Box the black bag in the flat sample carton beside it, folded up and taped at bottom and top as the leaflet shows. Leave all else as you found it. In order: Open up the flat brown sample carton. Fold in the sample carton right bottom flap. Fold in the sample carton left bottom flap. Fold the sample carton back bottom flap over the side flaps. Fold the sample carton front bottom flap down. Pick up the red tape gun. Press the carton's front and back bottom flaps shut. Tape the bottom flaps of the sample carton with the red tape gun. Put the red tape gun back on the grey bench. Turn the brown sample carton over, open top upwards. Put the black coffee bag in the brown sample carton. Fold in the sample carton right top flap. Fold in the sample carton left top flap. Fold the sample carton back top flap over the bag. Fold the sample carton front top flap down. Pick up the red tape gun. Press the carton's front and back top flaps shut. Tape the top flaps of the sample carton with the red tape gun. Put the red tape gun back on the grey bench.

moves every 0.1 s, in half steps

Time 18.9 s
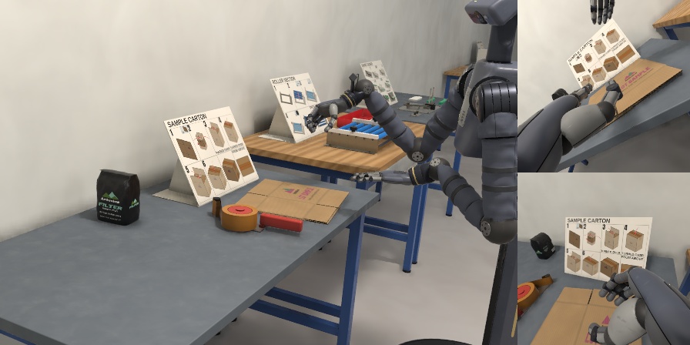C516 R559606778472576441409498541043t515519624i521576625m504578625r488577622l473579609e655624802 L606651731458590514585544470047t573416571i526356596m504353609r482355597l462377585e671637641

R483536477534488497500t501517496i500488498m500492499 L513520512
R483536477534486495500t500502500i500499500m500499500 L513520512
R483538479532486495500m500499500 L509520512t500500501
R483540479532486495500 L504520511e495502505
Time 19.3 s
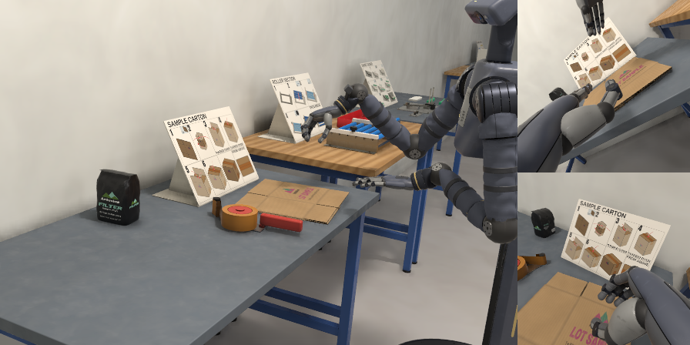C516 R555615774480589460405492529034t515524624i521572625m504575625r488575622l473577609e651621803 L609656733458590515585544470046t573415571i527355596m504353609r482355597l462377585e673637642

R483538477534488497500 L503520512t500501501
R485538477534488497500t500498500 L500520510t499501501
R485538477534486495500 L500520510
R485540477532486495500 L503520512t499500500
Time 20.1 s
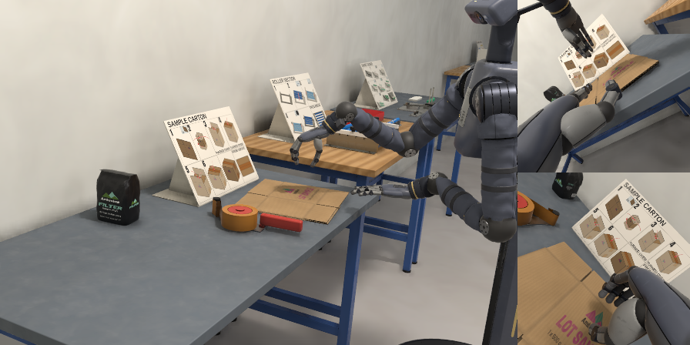C516 R548635766490599501401490508040t515519624i521574625m504574625r488575622l473577609e643620799 L609665738458590514585544470046t573415571i527355596m504353609r482355597l462377585e672638646

R475582487 L496520511i500499499
R475576489 L496518511
R486548493 Lt500501501
L500502500
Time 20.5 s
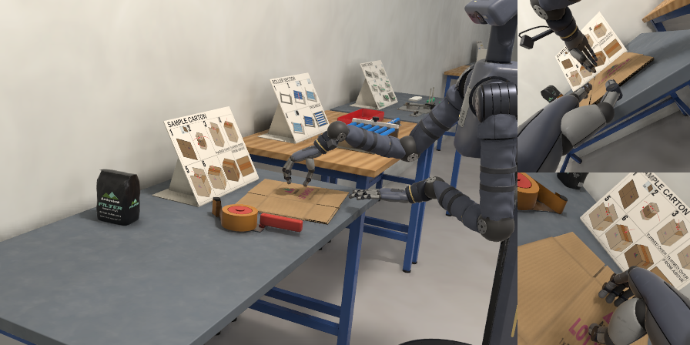C516 R543651764490600501401490507040t515519624i521574625m504574625r488575622l473577609e644622794 L608668740458590514585544470046t573415571i527354595m504353609r482355597l462377585e672638647

Li500501500
Lt499500501
Li500502502
Lt499500500
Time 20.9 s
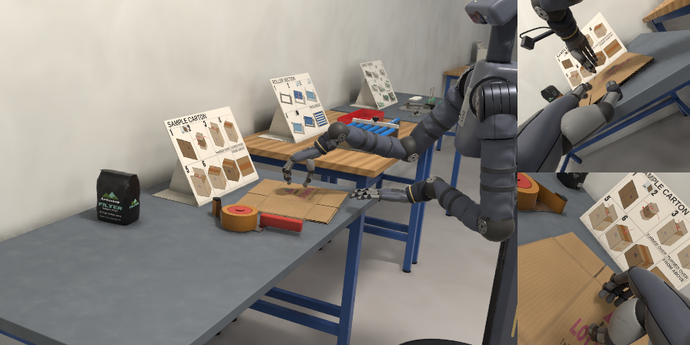C516 R543651764490599501401489508040t515519624i521574625m504574625r488575622l473577609e644622794 L608668740458590515585544470046t572416573i527356595m504353609r482355597l462377585e672638647

R498514498 L498506500t501500499
R497538495 L498512498
R499546494 L496516499t501500499
R499534496 L496520499
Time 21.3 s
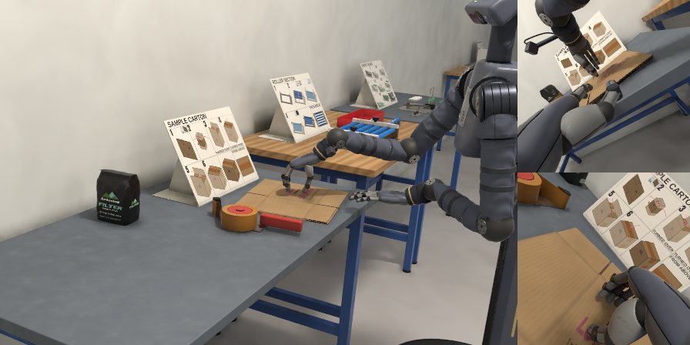C516 R542657763490599501401490508040t515519624i521574625m504574625r488575622l473577609e645624793 L608671740458590515585544470046t573416572i527357597m504353609r482355597l462377585e671638647

R500524500 L496520499
R502522500 L496518499
R502516500 L496514499
L498508498
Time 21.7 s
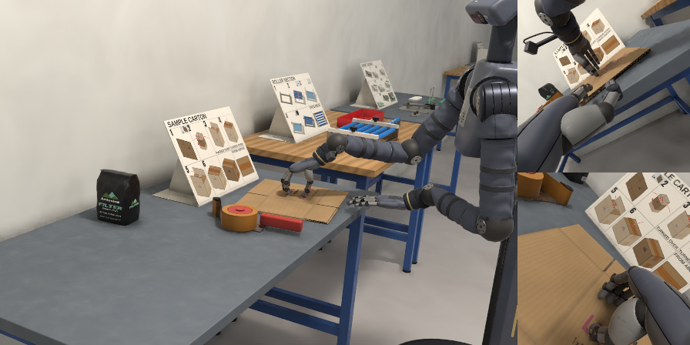C516 R542660763489599501401489508039t514520624i521574625m504574625r488575622l473577609e645624792 L607674740458590515585544470046t573416572i527357597m504353609r482355597l462377585e670638647

R500516502
Rt501499501 Lt499500501
hold
R500514502t502499501 L494508501t499500500
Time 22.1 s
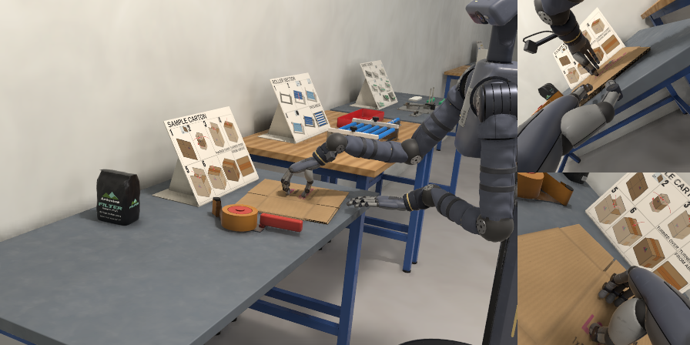C516 R542660763489599500401489508039t514520624i521574625m504574625r488575622l473577609e645624792 L607675740458590515585544470046t572416572i527357597m504353609r482355597l462377585e670638647

Rt502499501 L484522503t501500499e482502504
L475524507
R500514500t502499501 L467512509
L468504511
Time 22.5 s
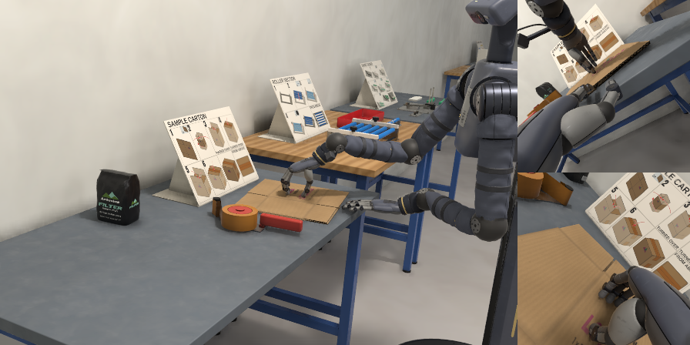C516 R542660763490599501401490507040t514519624i521574625m504574625r488575622l473577609e645624792 L603679741458590515585544470046t573416571i527357597m504353609r482355597l462377585e667639649

L475502507
Rt503498501 L483498506m501499499
Lt499500501m502497497
L494498501m503494495
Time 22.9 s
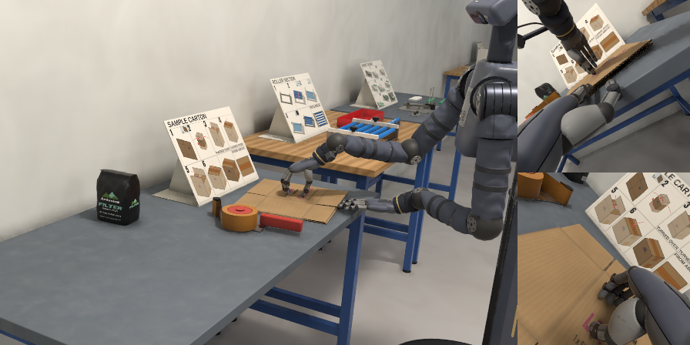C516 R542660763489599501401489507037t514522624i521574625m504574625r488575622l473577609e645624792 L599679742458590515585545471045t573416571i527357597m503356610r482355597l462377585e665639650

Rt503495501 L494492501m503492493
L493486504m503491491
Rt503494500 L493482504t499500500m502492491
L491476504m501494492
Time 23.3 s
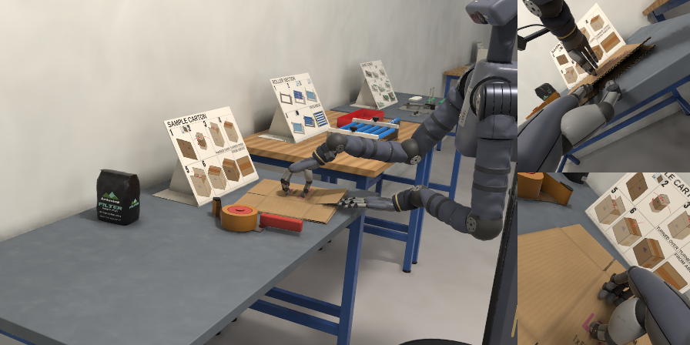C516 R542660763489599501401489507037t515522625i521574625m504574625r488575622l473577609e645624792 L599677742459590515585544471046t572416572i527357597m505352608r482355597l462377585e665639650

Rt503493500 L489470504t501500499m500495493
Rt503493501 L485466505m498495493
L481468508m498494493
Rt503492501 L477472509m497493494
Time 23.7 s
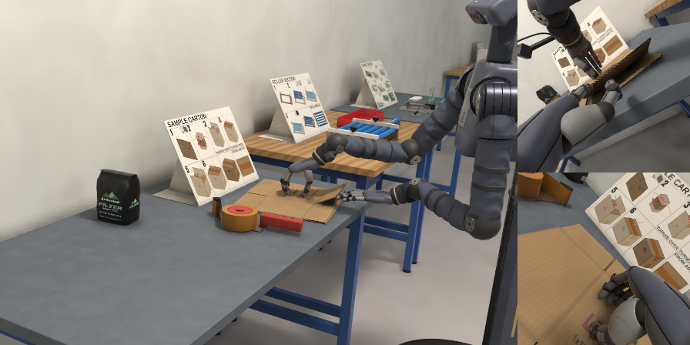C516 R542660763489599501401489507038t515521624i521574625m504574625r488575622l473577609e645624792 L597671743459590515585544470045t573416571i527357597m504354608r482355597l462377585e664639652

L473474508m499497498
L469478509m500501502e473500510
Rt502491501 L466484512m502502503
Rt502490501 L468490511t499500501m504503505r500500501
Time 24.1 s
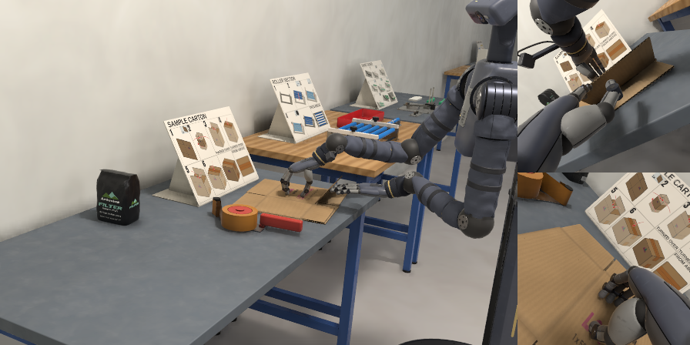C516 R542660763489599501401489508037t516522624i521574625m504574625r488575622l473577609e645624792 L591666745458589515584545471045t573416571i526356596m503355609r482355597l462377585e659639654

L470494511i501500500m505502503r501501502
Rt501489502 L477498507i501501502m504499500r501502503
L486502503t499500500i501503503m502494493r501504504
Rt501489502 L509508496i501504505m499494494
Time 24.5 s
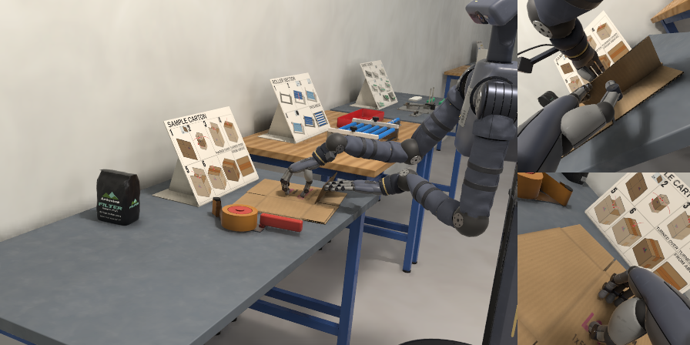C516 R542660763489599501401489508038t516521624i521574625m504574625r488575622l473577609e645624792 L587664746457589515584546471044t572416572i527356597m507357614r482353596l462377585e657639656

Rt501488501 L542514485t501500499i501502501m497494493r500502502
R504514501 L559528479i500499499m494494493r500504504
L557544481m493494493r500503502
Rt501488500 L534548488i499498498m494494493r500501500e517498482
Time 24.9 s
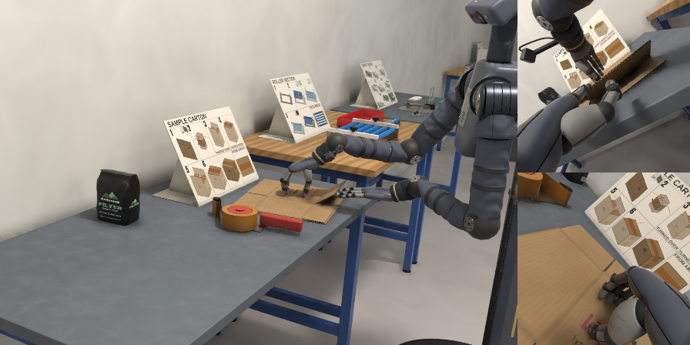C516 R542660763489599501401489508039t516520625i521574625m504574625r488575622l473577609e645624792 L598670743458589515584545470045t573416571i528357598m502354611r483358600l462377585e665639651

Rt500489500 L503542497m500494493r500498498
Rt500490500 L483530506m504494493
L477516509t500500501m505494493
Rt499492500 L481512508
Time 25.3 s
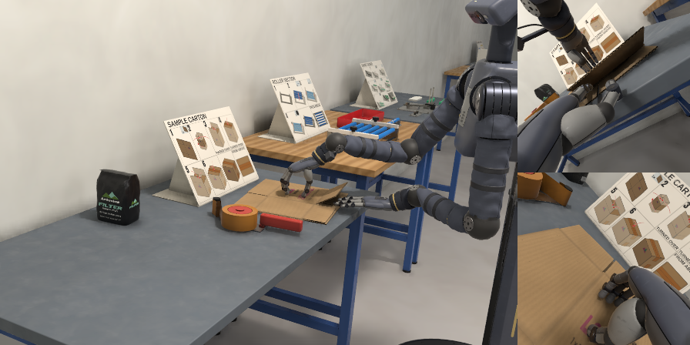C516 R542660763489599500401489508042t516517625i521574625m504574625r488575622l473577609e645624792 L596677743458590515585544470047t573416571i527356597m503351607r482356598l462377585e663639652

Rt499493500 L491516504t499500501
L496518501
Rt499494501 L498518500
R504514501t498494501 L498512500t500502501m500494493
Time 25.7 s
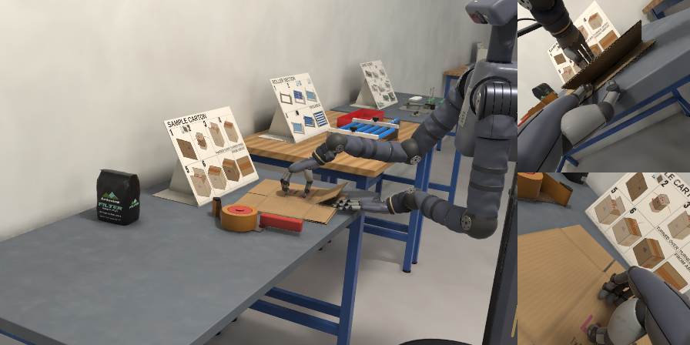C516 R542660763489599500401489508042t516517624i521574625m504574625r488575622l473577609e645624792 L595680744458590515585544470048t572415572i527356597m504349605r482356598l462377585e662639653

Rt498494501 Lt503506501m500494493
Rt498494501 L498508498t507508500
Rt498495500 Lt508510499
Lt507509498
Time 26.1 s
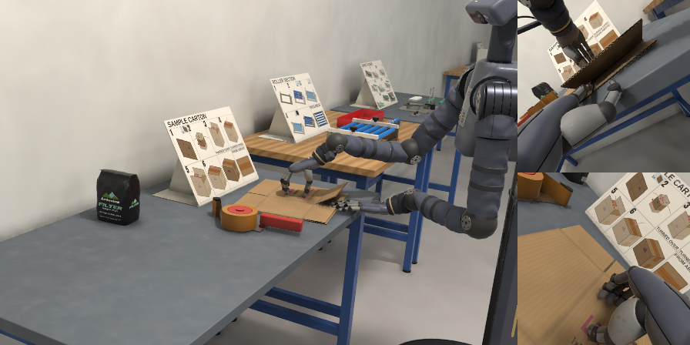C516 R542660762489599500401489508041t515518625i521574625m504574625r488575622l473577609e645624792 L595680744458590516585544471054t575419570i527356597m504344599r483355598l462377585e662639653

Lt504505499m500501501r499499500
Lt496499499m500503503r498499500
Rt499496501 Lt496498500m500503504
Lt497498499m501500500r498501501
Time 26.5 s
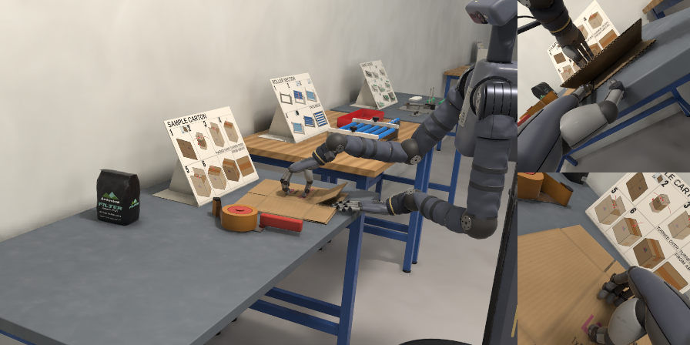C516 R542660762489599500401489508041t515518624i521574625m504574625r488575622l473577609e645624792 L595681744458590515585544471055t575422568i527356597m504347603r482355597l462377585e662639653

Lt499500499m501498497r498496494
hold
Rt499496500 Lm500498497r499495493
Lr499495493
Rt498497500 Lt499500500r500495493
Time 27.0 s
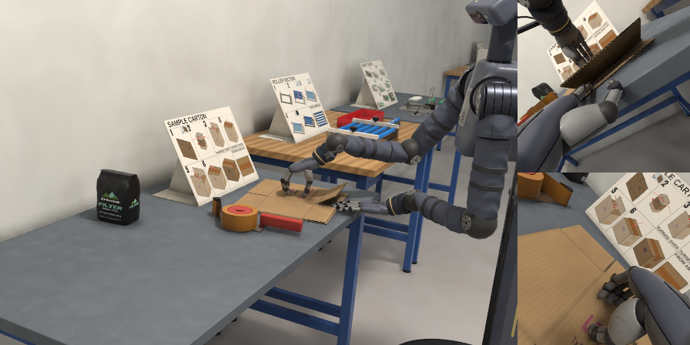C516 R542660762489599500401489508041t515518624i521574625m504574625r488575622l473577609e645624792 L595681744458590515585544470055t574421566i527356596m504346602r482352594l462377585e662639653

Li500501501r500495493
Lm499498497r501500500
Lt500501500r501503505
Rt499498501 Lr501504506
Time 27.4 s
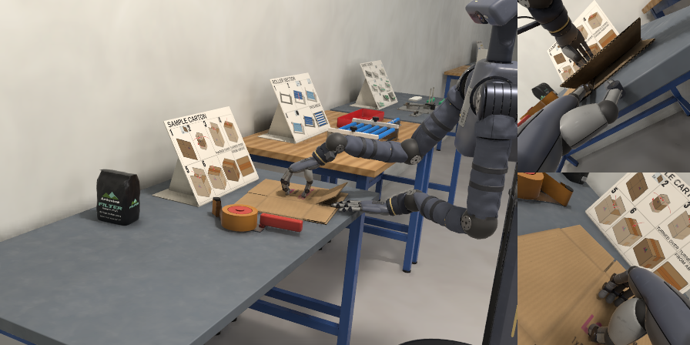C516 R542660762489599500401489508041t515518624i521574625m504574625r488575622l473577609e645624792 L595681744458590515585544470055t573421566i527356597m504346602r482350591l462377585e662639653

R503490505 L500502500500500498500t501500500r500503504
R506450511 Li499501502r500503503
R511418512499500504500t500501500 Lt501500499i499502502m499498498r500502502
R525422513498502509500t501503499 Lr500502502
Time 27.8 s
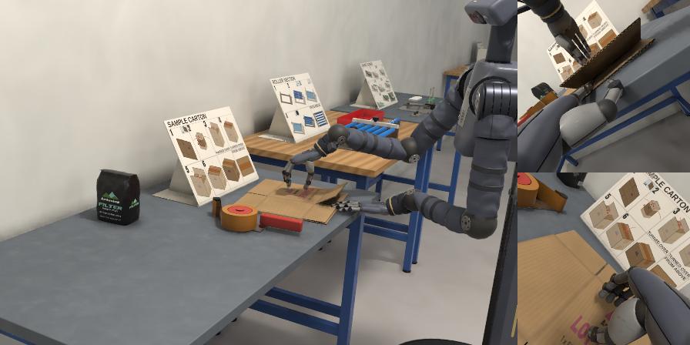C516 R543650764489599500401489508043t514516625i521574625m504574625r488575622l473577609e645623794 L595681744458590515585544470055t574421566i526356597m503346601r482354596l462377585e662639653

R546448515493506514500 Lt497499499i500500499m501498498
R567476514489510523500e585524535 Li500502501
R581492515486512528500e613530531 L500502500t497500501i500502502
R585494514486512530500 Lt499501502i500503504r500502502
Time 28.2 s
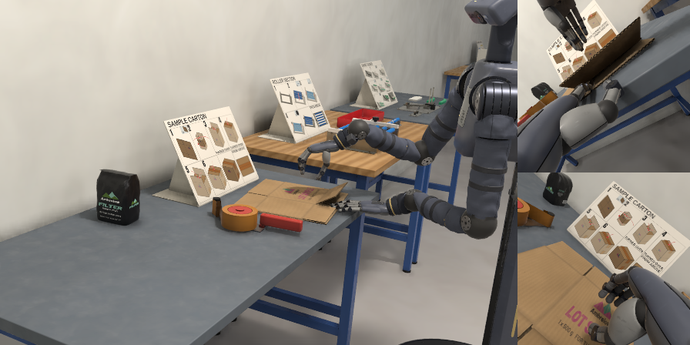C516 R557643767473596494405474516040t515519624i521574625m504574625r488575622l473577609e662627801 L595681744459590515585544470055t571420565i527356596m504345600r482355597l462377585e662639653

R585494514486512530500 Lr500502503
R585496512486510530500 Lt500500501i501504506r500503503
R578506510488508531500 Li501503505r500503503
R568520502491504533500 Lr500503503
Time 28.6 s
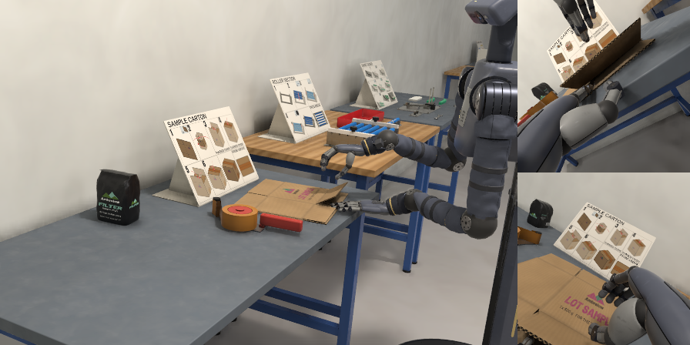C516 R574641770450586488415455526040t515519624i521574625m504574625r488575622l473577609e691631800 L595681744458590515585544470055t571421566i527357598m504345600r482356598l462377585e662639653

R560532493493498534500 Lt500500499i500501501r500502502
R555542488497494533500 Li500495494r500501501
R539554490499494525500 Lr500499500
R513566495501498512500 Lt500501501i499495493r500499499
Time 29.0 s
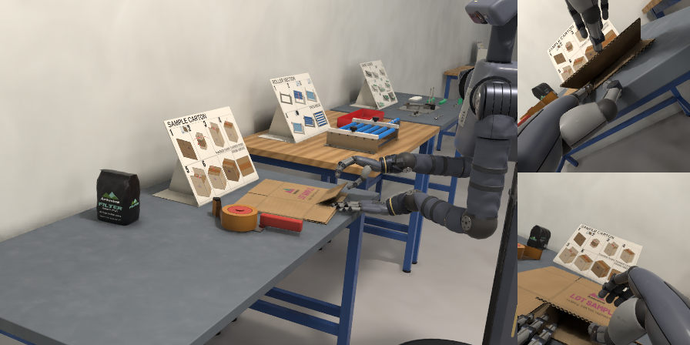C516 R585649768432572484427437525040t515519624i521574625m504574625r488575622l473577609e714631786 L595681744458590515585544470056t571421565i527355595m504345600r482355597l462377585e662639652

R486556503 Lt500500501i499496494
R469526509 Lt501499499i500499499
R462506512 Lt500499499r499495493
R462502514 Lt499500499i501501501r499495493
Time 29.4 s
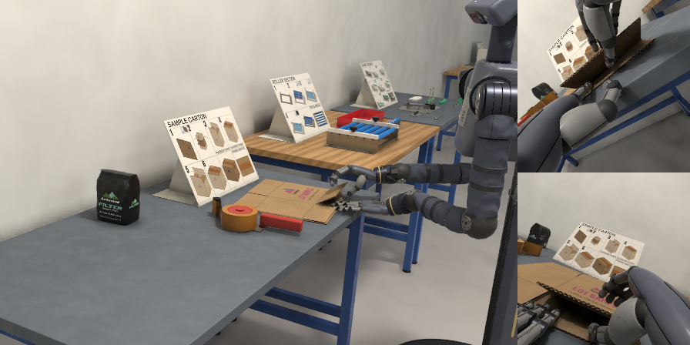C516 R580656769431571485428436525040t515519624i521574625m504574625r488575622l473577609e709633782 L595681744458590515585544470056t571420565i527353593m504345600r483355598l462377585e662639653

R472500510 Lt498501500i500502502
R486500503 Lt499501501i500502503r499495493
R498500500 Li500502502r500498497
Lr499500500
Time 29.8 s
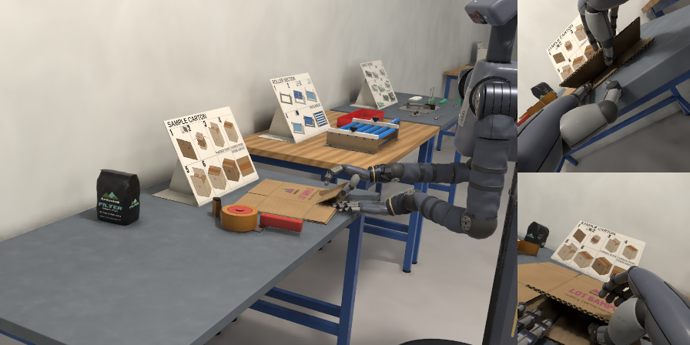C516 R576656771431571484428436525040t515519624i521574625m504574625r488575622l473577609e705634784 L595681744459590515585544470056t570421565i527355595m504345600r482350591l462377585e662639653

Lm500499498r500504505
R496500501t500505500i500495500m500495500r500495500l500495500 Li499503503r500505506
R490500500 Lt500500499i499504504
R488502501i500495500r500495500l500495500 Li499504504r500502502
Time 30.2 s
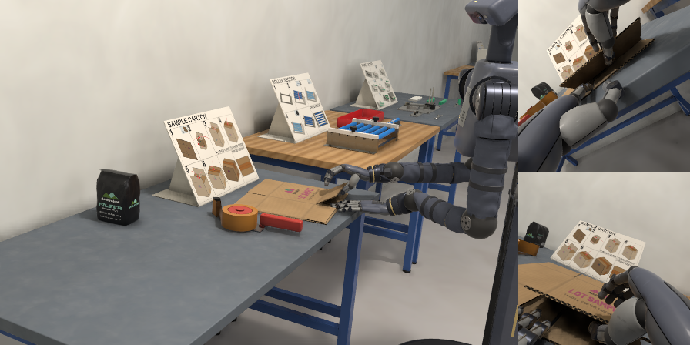C516 R575656771431571485428436525033t515522624i521571625m504570625r488571622l473573609e704634784 L595681744458590515585544470055t570421565i527357596m504346601r482355597l462377585e662639653

Rt500504500i500495500m500495500r500495500l500495500 Lt500499499i499504504
Rt500499500i500495500r500495500l500495500 Lt500500501i499503504r501502502
Ri500495500m500496500r500495500l500495500 Li499503505
Ri500495500m500495500r500495500l500495500 Lt499501502i499505506m500498497
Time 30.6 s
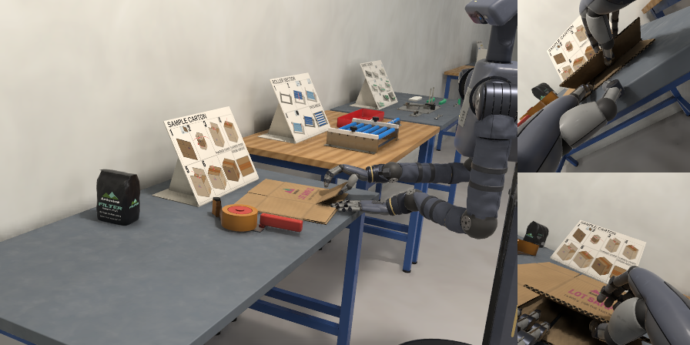C516 R574657771431571485428436525027t515523624i521565625m504566625r488566622l473567609e704634784 L595681744458590515585544470054t570421565i527357598m504346602r482356598l462377585e662639653

Ri500495500r500495500l500495500 Li500503504
Ri500495500m500495500r500495500l500495500 Li500503503r500500501
Ri500495500m500495500r500494500l500495500 Li500501500r500501502
Ri500495500m500495500r500494500l500495500 Li501495494r500501502
